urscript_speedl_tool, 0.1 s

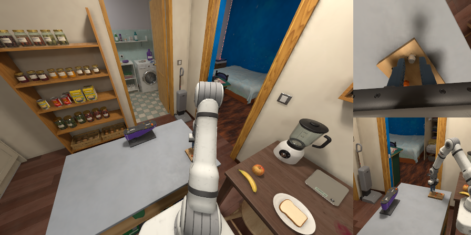R 145 740 589, 0 100 0, 100 0 -9, 25. Base. Camera 791, 0 61 79, 100 0 0

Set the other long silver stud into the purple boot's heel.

speedl(in_tool([-0.002, -0.001, 0.054, 0.00, 0.00, 0.00]), a=5)
rq_move(197)
set_base([0.000, 0.000, 0.00])
